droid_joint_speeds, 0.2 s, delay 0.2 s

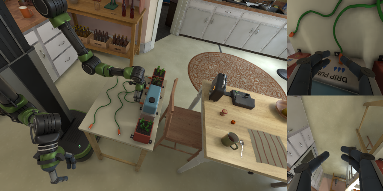R joints 15 -4 133 -39 -85 -120, 461 -409 192, 36 -18 -92, -12 96 -23, 29, tips 0 -23 146, 12 22 147, -12 22 147. L joints -8 23 85 -23 -101 -94, 625 146 88, 7 -31 -95, 16 94 -29, 25, tips 0 22 146, 12 -20 147, -12 -21 147. Torso joints 654. Base. Camera 723 -452 877, -7 63 -77, 96 25 12

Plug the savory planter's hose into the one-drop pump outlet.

[0.00, 0.00, 0.00, 0.00, 0.00, 0.00, 0.77, 0.000, 0.000, 0.000, 0.000, 0.000, 0.000, 0.000, 0.000, 0.000, -0.40, -0.29, 0.35, -0.40, 0.34, -0.01, 0.78, 0.000, 0.000, 0.000, 0.000, 0.000, 0.000, 0.000, 0.000, 0.000, 0.000, 0.000, 0.000, 0.00]
